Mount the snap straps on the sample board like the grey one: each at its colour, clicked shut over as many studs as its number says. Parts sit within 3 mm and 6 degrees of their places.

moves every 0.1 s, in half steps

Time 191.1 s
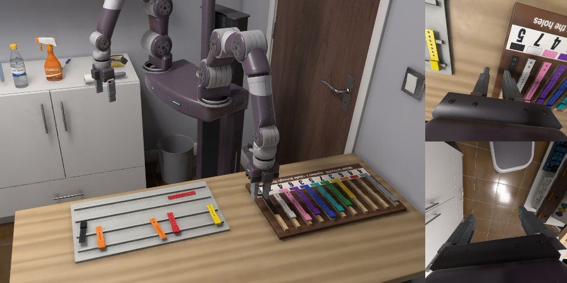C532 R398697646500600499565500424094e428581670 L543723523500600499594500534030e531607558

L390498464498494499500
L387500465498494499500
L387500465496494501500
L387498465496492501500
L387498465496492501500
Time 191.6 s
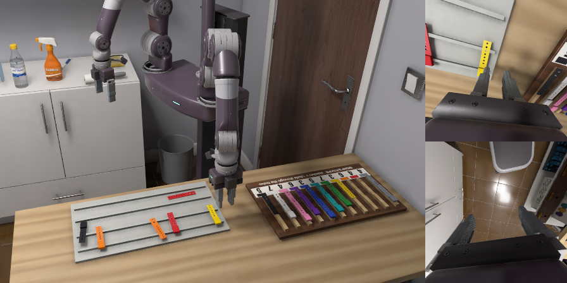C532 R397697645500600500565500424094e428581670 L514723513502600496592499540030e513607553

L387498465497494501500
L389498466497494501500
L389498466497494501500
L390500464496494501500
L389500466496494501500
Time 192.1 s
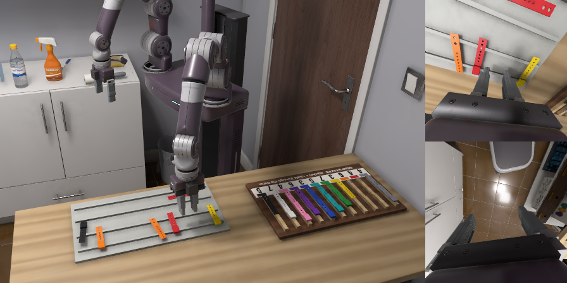C532 R397697645500600500565500424094e428581670 L486724504504600494589499545030e495611550

L391500467496494501500
L399502469497494501500
L421514477497496501500
L451524484497498501500
L475522492
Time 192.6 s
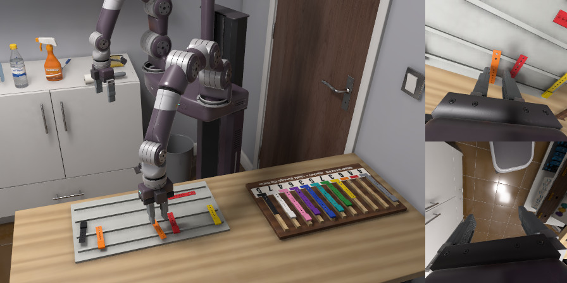C532 R397697645500600499565500424094e428581670 L465727497504600493587500549030e482620547

L492514498
L499506502
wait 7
L501498503
hold
hold
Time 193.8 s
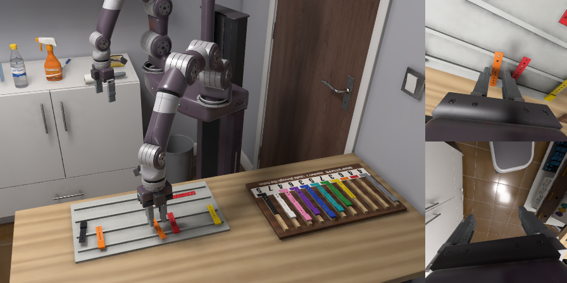C532 R397697645500600500565500424094e428581670 L465729497504600493588500548030e481622547

L502496501
L502498501
L499508502
L499520502
L499524502
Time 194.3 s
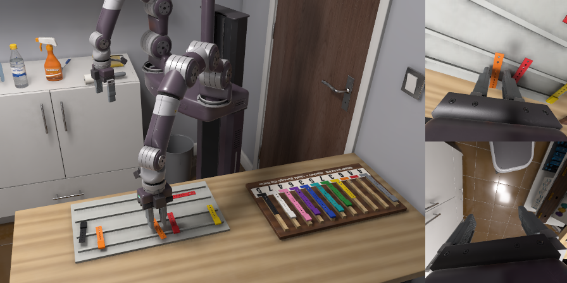C532 R397697645500600499565500424094e428581670 L465732497504600493588500548030e481624546

L499522502
L499512502
L499506502
hold
hold
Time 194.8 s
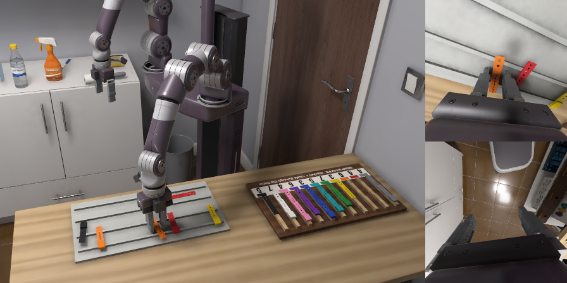C532 R397697645500600499565500424094e428581670 L465735497504600493588500548030e481626545

L501496503500498500470
hold
hold
hold
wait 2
L499482502
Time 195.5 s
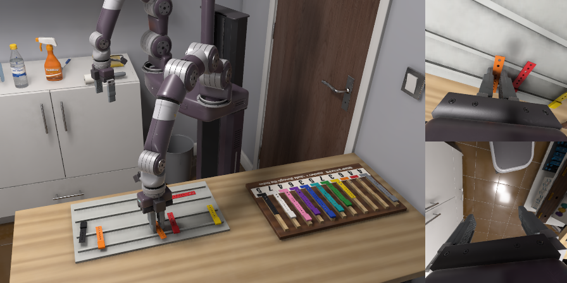C532 R397697645500600500565500424094e428581670 L465734497504600493587500549017e481626545

L503464503
L517450507
L536448514500502500500
L566462524
L595478531500504500500
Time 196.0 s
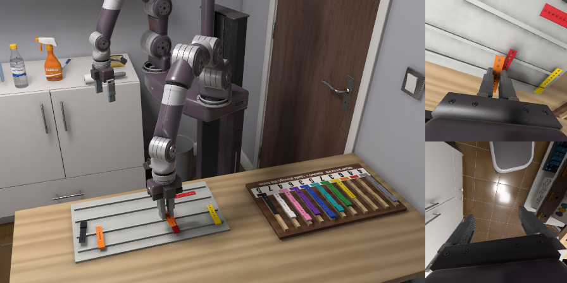C532 R397697645500600500565500424094e428581670 L475724500503600492588501548017e486616549

L610490536
L614496539501504498500
L612500538
L612500538501502498500
L612500538501504498500
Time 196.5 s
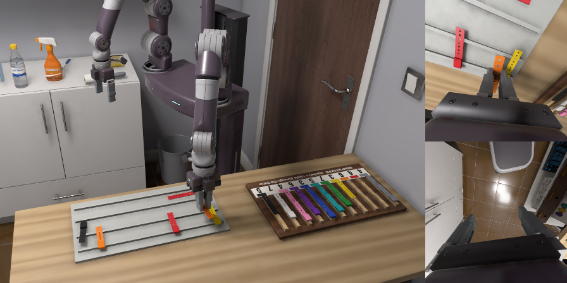C532 R397697645500600500565500424094e428581670 L503723510503600492589501545017e502608552

L614500539503504499500
L614500539504504499500
L612500538504502499500
L613500541504502499500
L613500541503504499500
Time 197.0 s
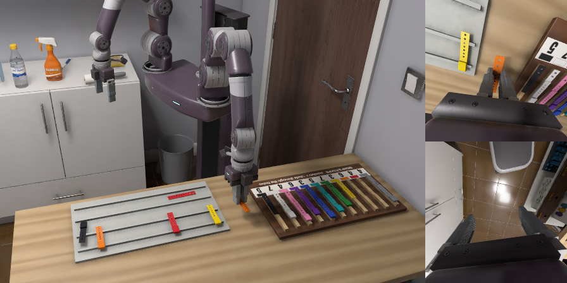C532 R397697645500600499565500424094e428581670 L532724519501600495591501542017e521606556

L614500539
L614500539499504497500
L614500539499504496500
L614500539497504495500
L614498539
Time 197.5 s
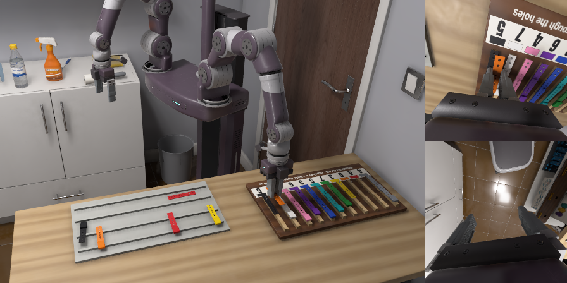C532 R398697645500600499565500424094e428581670 L561724529502600493592501539017e538607562

L614498537497502497500
L614498537499504497500
L612500538
L612500538501504498500
L612498538
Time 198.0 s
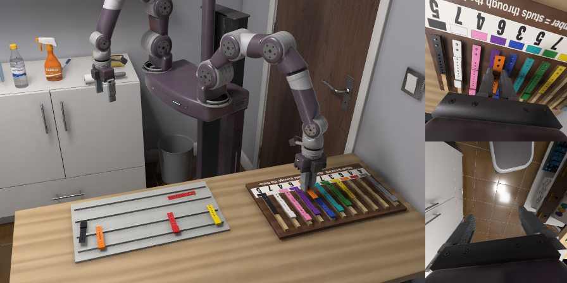C532 R398697645500600499565500424094e428581670 L590724538502600492593502536017e555611570

L611500540501504496500
L612500538
L612500538501504498500
L612498538
L610500538501502498500
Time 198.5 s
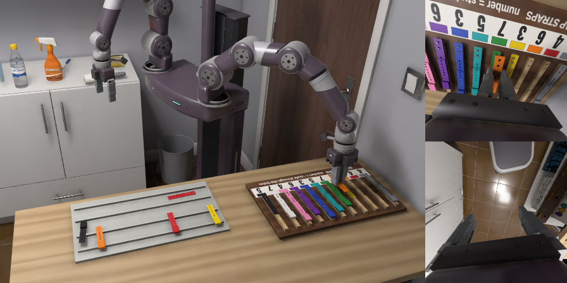C532 R398697646500600499565500424094e428581670 L619724547502600492594501533017e569621577

L604502536501502498500
L583510529499504497500
L559518519
L532520510
L511514504
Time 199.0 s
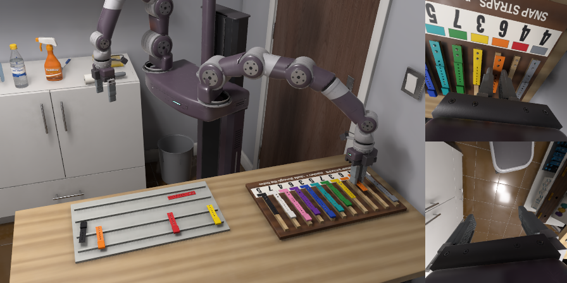C532 R398696646500600499565500424094e428581670 L635728553502600492595501532017e578636582

L500506500
hold
hold
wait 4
L496498499
hold
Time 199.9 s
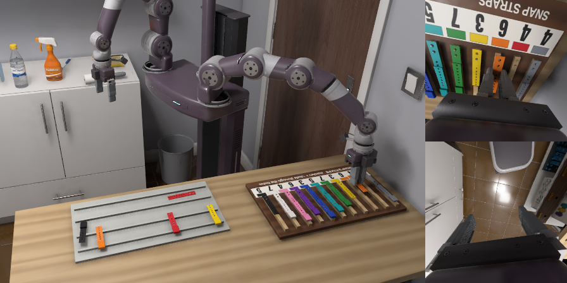C532 R398696646500600499565500424094e428581670 L635729552502600491595501532017e578637582

hold
L497496501
hold
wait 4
L494508498
L492520498
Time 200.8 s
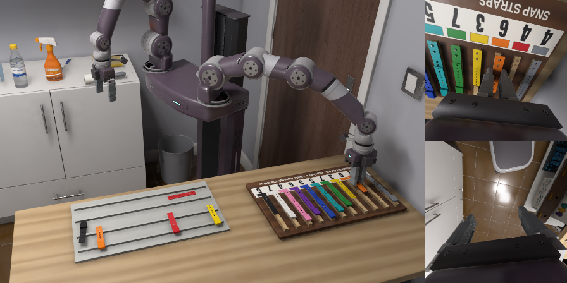C532 R398696646500600499565500424094e428581670 L635729552502600491595501532017e578637581

L492526498
L496526499
L496526501
L493528502
L493532502
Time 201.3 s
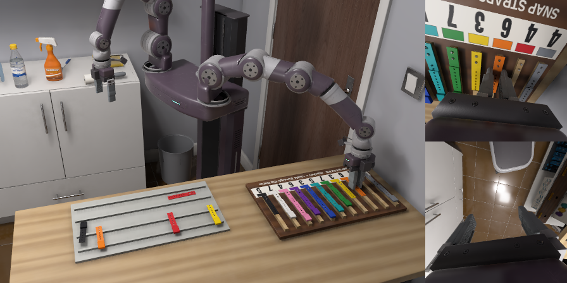C532 R397697646500600499565500424094e428581670 L634733552503600491595500532017e579640581

L493534502
hold
hold
L493524502
L496516501
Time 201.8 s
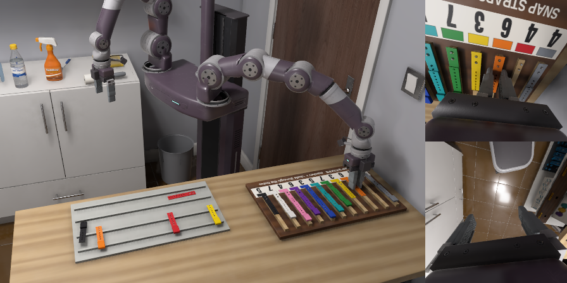C532 R397697646500600499565500424094e428581670 L634733552504600491595500532017e579640581

L496508501
L496502501
L496498501
L496498501501500503510
L496498501501500503509
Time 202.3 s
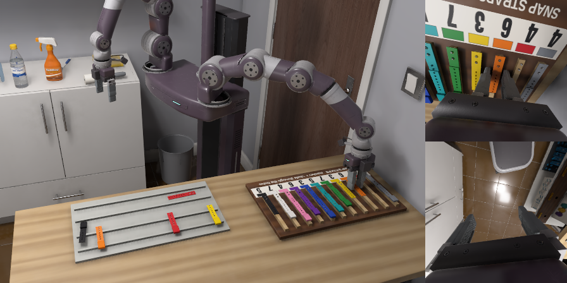C532 R398696645500600499565500424094e428581670 L634733552502600491595501532027e579639581

L497496501
hold
hold
hold
L496482501
L492464499500502500506
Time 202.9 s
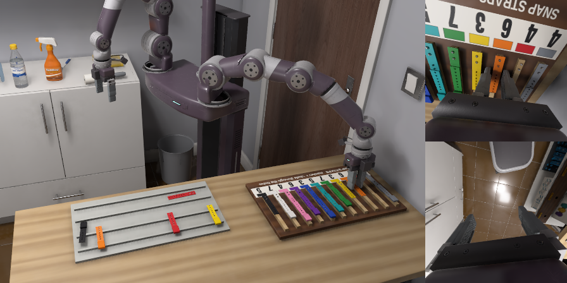C532 R398696646500600499565500424094e428581670 L634732552502600491595501532026e579638581

L475454494500510500500
L453456489502520501500
L426470482502532501500
L402488477502544501500
L388498474502550501500
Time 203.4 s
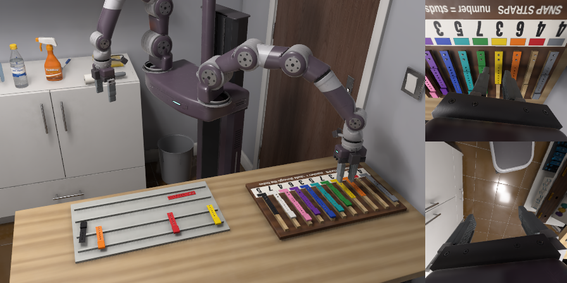C532 R398696646499600499565500424094e428581670 L620723548500600492600500510032e571623579

L385500473502552501500
L383500472502554501500
L383498472502554501500
L383498472502554501500
Re502500501 L383500472502552501500e451468469
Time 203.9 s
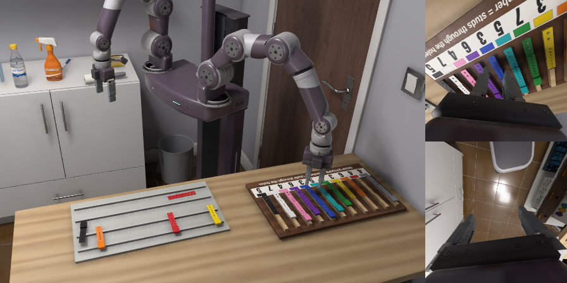C532 R398696646499600500565500424094e428581670 L590723541498600494593500463032e557612572

L383500472502552501500
L383500472501554503500
L385498473501554503500
L383498472500554500500
L383500472500554500500
